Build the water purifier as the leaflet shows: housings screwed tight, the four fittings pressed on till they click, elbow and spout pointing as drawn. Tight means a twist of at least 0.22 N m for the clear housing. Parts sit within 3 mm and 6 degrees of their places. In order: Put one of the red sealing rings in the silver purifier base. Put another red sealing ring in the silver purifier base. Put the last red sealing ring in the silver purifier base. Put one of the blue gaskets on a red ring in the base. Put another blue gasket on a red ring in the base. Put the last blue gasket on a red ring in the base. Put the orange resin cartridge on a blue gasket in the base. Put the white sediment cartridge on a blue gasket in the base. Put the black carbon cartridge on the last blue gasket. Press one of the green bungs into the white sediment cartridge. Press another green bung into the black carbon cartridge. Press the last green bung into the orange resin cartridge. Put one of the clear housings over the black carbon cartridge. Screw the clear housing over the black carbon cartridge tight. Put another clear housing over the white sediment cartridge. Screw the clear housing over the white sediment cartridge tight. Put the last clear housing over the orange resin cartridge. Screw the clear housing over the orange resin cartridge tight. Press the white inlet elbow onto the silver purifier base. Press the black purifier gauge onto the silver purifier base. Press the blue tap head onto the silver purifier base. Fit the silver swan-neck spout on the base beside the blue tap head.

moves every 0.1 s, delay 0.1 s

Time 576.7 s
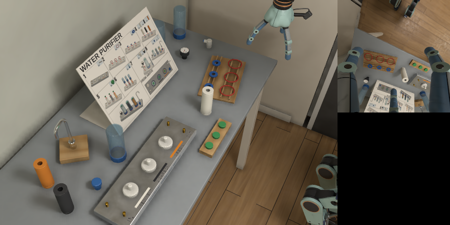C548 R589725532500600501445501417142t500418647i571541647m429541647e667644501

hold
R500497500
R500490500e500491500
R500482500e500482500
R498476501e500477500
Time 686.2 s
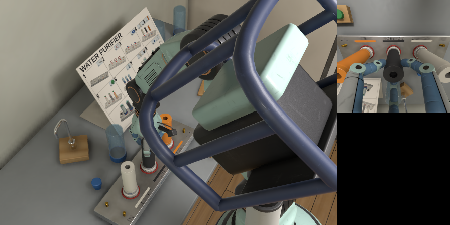C548 R482758447500600500413500450039t500472646i524513647m477514646e520629408

Ri506504500m495503500
Ri504503500
hold
hold
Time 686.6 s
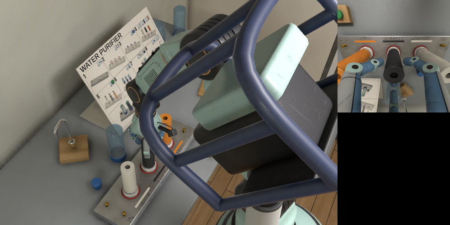C548 R482758447500600500413500450051t500466646i529516646m471517646e520629408

hold
R500492501
R500483501
R501477500
R502474501500501500500
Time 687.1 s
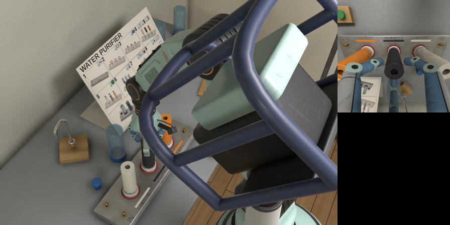C548 R482755447500600500413500450052t500466646i530517646m471517646e522627407

R511473505500505500500t500500501m500500501
R523473510500508500500
R535478516500511500500
R542485519500513499500
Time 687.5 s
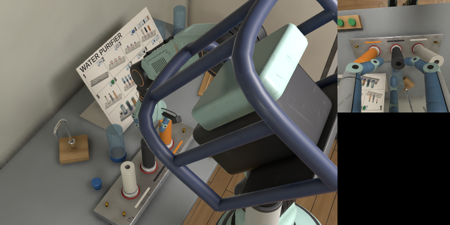C548 R487743449499600500410499456052t500466647i530517646m470517647e530623401

R543497520500514499500
R542508519500514499500
R541519519500515499500
R538527517500516499500
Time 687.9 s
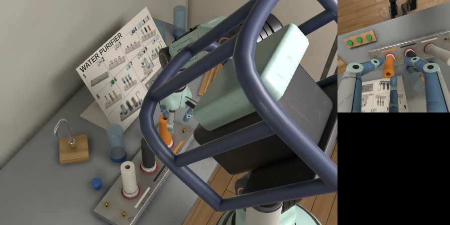C548 R506741458499600500403499476052t500466647i530517646m471517647e536621401

R535534515500516499500
R532538514500516499500
R529541513501516499500
R528542512501515499500
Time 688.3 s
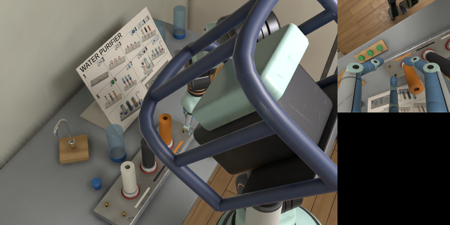C548 R521755464500600499400500499052t500466647i530517646m471517647e536625413

R526542511501513500500
R523542509501512500500
R516536506501510499500
R509528503500507499500
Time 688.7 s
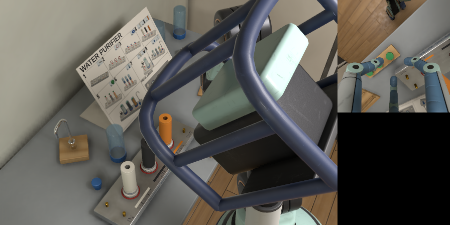C548 R533775470499600499402500522052t500466647i530517646m471517647e537637433

R503515501
R501505500
hold
R500500500
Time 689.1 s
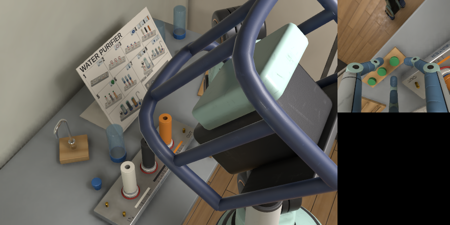C548 R534781470500600499403500526052t500466647i530517646m471517647e536639436

hold
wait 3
R500505500t500506500i496498500m505497500
R499510500
R499512501501500500500t500506500i496498500m505497500
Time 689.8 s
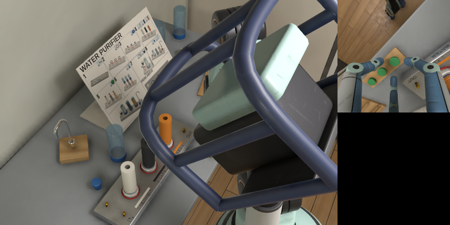C548 R534781470500600499403500526050t500467647i529517646m472517647e536640436

R499512501i496498500
R499512500t500503499i498499499m503498499
R499511500t500506498i493496498m508495497
R500507500t500501500i498499500m501500500
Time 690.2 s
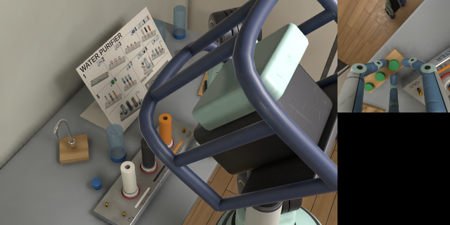C548 R534787471500600500403500526039t500473647i525514646m477514647e535643440

Rt500498501
hold
Rt500497501m497501501
Rt500505500i496498500m504497500
Rt500512500i491494500m510494500
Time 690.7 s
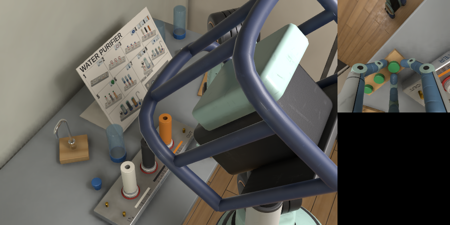C548 R534788471500600500403500526035t500475646i522513646m479513646e535645441

Ri490494500
Rt500501499i498499499m502499499
Rt500503497i495497496m505497496
Rt500507495i491495494m509494494
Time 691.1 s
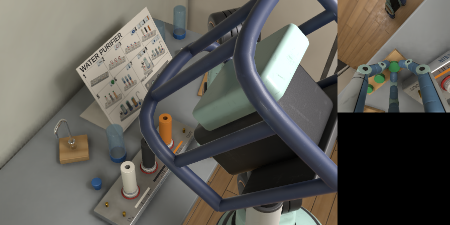C548 R534788471500600500403500526024t500481648i518510648m483510648e535644441

Rt500508496i490494495m510494495
hold
hold
R500490500i491495496
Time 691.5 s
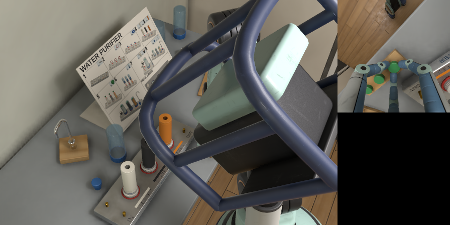C548 R534788471500600500403500526023t500481646i518510646m483509646e535645441

R499480499
R496470497500496500500
R491464494500492500500
R483462489500488500500
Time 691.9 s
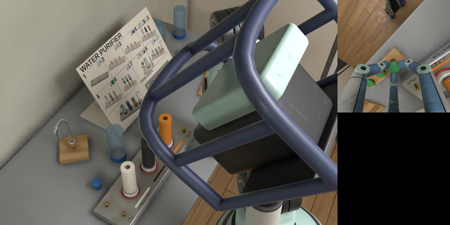C548 R533780470500600501403500524023t500481646i518510646m483509646e536639435

R476463483499486500500
R470466479499484500500
R467470477500484500500
R466474476500483500500
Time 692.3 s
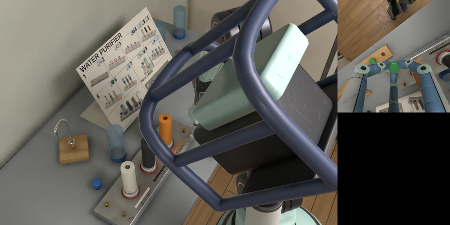C548 R523764463500600501400500504023t500481646i518510646m483509646e535628419

R465476475499483500500
R464479475499483500500
R463480475499483501500
R464482475499483501500
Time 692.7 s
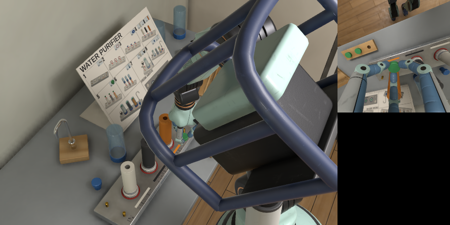C548 R508754452501600501402501478023t500481646i518510646m483509646e533623405

R463483474499483501500
R462482474499483500500
R462482474499483500500
R462482473499483501500
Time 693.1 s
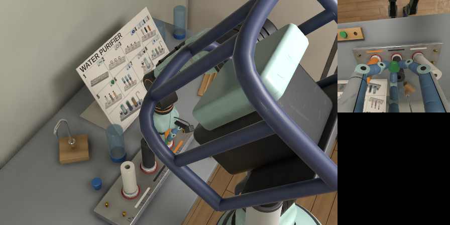C548 R493745441501600501411501454023t500481646i518510646m483509646e533621397

R462483473499484501500
R462486473499486501500
R463491475499487501500
R472501481499490500500
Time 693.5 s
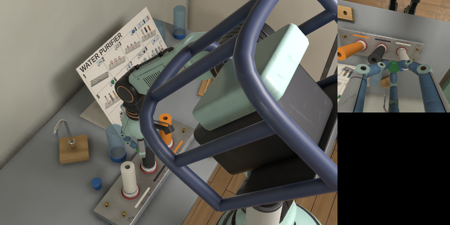C548 R474737428500600501427501432023t500481646i518510646m483509646e530621392

R483509488499493500500
R492508495
R498503499
hold
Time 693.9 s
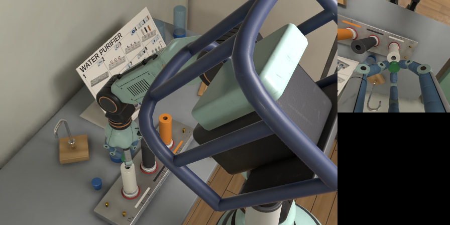C548 R468740423501600501433501426023t500481646i518510646m483509646e526622393

hold
hold
hold
hold
R501507501
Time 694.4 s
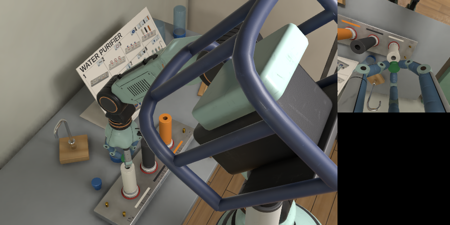C548 R468740423500600500433500426023t500481646i518510646m483509646e526622393

R501513501500499500500
R501516501
R500515501
R500512500
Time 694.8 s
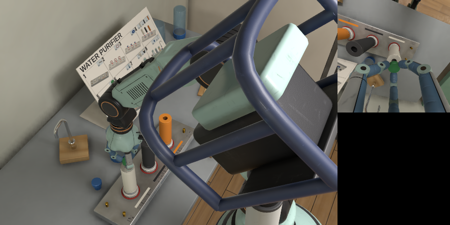C548 R468745424500600500433500425023t500481646i518510646m483509646e524623394

R500510500
R500509500
R500508500
R500505500
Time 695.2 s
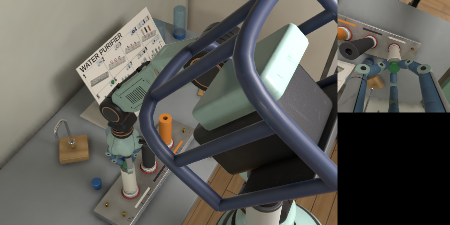C548 R468750424500600500433500425023t500481646i518510646m483509646e521625396

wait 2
Rt500503499i495498498m505498498
R500499500t500499500i499500500m501500500
Rt500498500i502501500m498501500
Rt500496500i504502500m496502500
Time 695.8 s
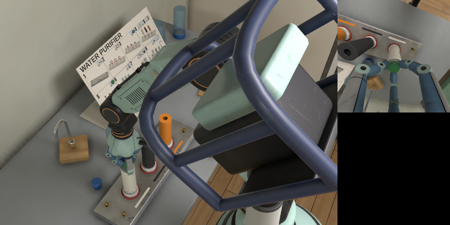C548 R468750424500600500433500425024t500480646i518510646m483510646e520625396

hold
Rt500497500i502501500m497502500
Rt500498500i501501500m497502500
Rt500498500
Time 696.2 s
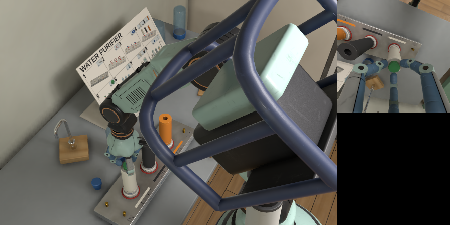C548 R468750424500600500433500425032t500476646i522512646m480512646e520625396

hold
Ri501501501
R500499500
R500492500t500499501
R502485501500501500500
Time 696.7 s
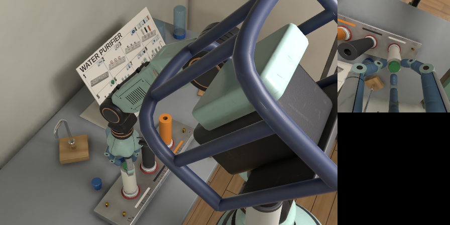C548 R468750424500600500433500425036t500474646i523513647m477513646e521625396

R511482508500504500500
R521484516500507500500
R531492525500511500500
R539501532500514500500
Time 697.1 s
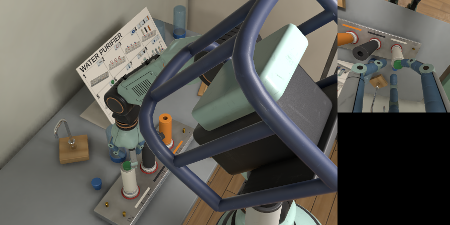C548 R473743427500600500429500429037t500473647i523513647m477513646e527622394

R542506535500515500500
R542508534500515499500
R543509534500516499500
R543510534501517499500
